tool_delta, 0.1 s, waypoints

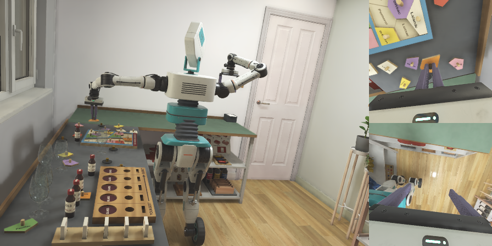R 372 192 2253, 0 100 0, 97 0 22, 128. L -633 517 2090, -3 97 25, -100 0 -9, 11. Base. Camera 614, 3 22 98, 99 -13 0

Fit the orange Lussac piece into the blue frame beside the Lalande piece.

R500500500 L517490497505500519489 B500500500
